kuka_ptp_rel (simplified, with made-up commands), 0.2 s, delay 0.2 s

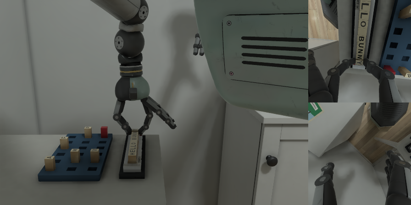R joints -7 122 7 113 -75 28 31, 413 -477 246, 0 0 -100, 0 100 0, 126, tips 0 -75 145, 23 74 147, 0 74 147, -23 74 147. L joints 99 -9 -111 83 -68 15 43, 448 -112 51, -7 0 -100, 76 65 -5, 14, tips 0 16 145, 23 -103 128, 0 -15 147, -23 -103 129. Torso joints 702. Base. Camera -24 403 325, 59 -76 -27, -78 -62 1

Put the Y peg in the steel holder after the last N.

L: PTP_REL {A1 -0.01, A2 0.05, A3 0.03, A4 0.17, A5 0.00, A6 -0.07, A7 0.12}
L: GRIP(0.2)
